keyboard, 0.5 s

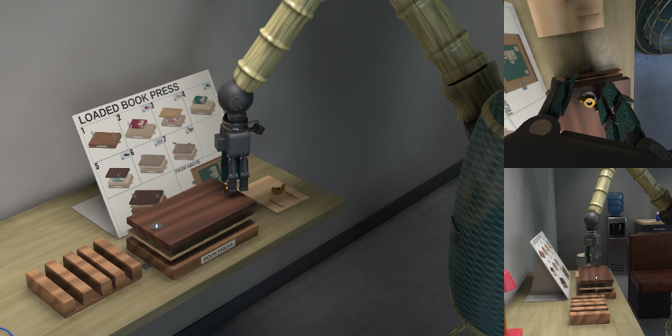R -19 1012 1762, 0 100 0, 32 0 -95, 48. Camera 1139, 1 49 87, 100 -3 0

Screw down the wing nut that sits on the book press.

> a17 s6
